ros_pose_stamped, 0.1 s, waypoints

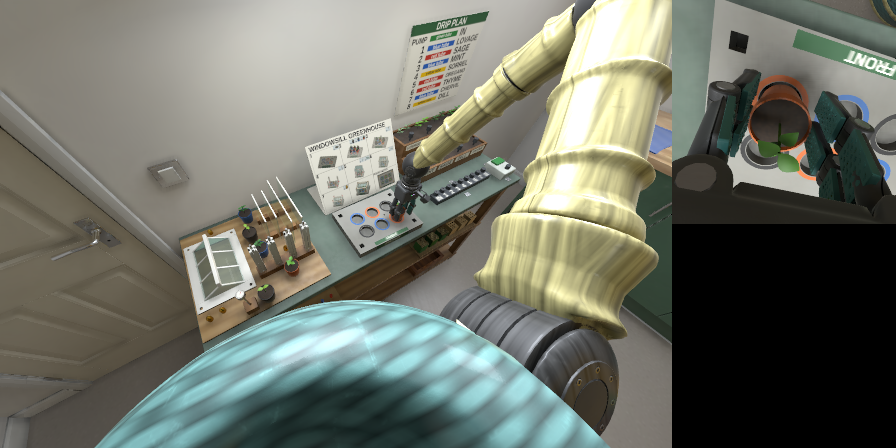R 562 -528 938, -1 -1 -100, -6 100 -1, 52. Base. Head -25 53. Camera 118 -32 1666, 54 -25 -80, -42 -91 0
pose: {position: {x: 0.5620, y: -0.5276, z: 0.9381}, orientation: {x: 0.032, y: -0.999, z: 0.003, w: 0.003}}
gripper: {position: 0.0516}
base: {forward: 0.0000, left: 0.0000, turn_left: 0.000}
head: {pan: -0.436, tilt: 0.926}

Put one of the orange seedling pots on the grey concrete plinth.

pose: {position: {x: 0.5631, y: -0.5284, z: 0.9239}, orientation: {x: 0.032, y: -0.999, z: 0.002, w: 0.001}}
gripper: {position: 0.0420}
head: {pan: -0.433, tilt: 0.925}
